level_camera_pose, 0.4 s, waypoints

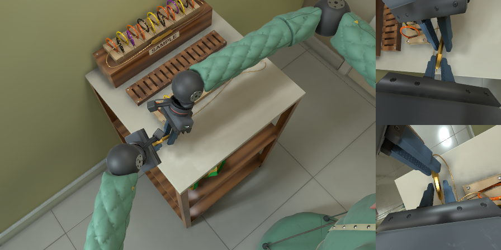R -84 981 407, -31 88 -35, -48 17 86, 23. L -121 967 383, 27 80 54, 45 39 -80, 14. Camera 1017, -2 91 42, 100 2 0
R479745352469588465452517586023 L470742346527580554545539420014

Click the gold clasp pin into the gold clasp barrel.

R482741353469588465452517586023 L470742346527580554545539420000
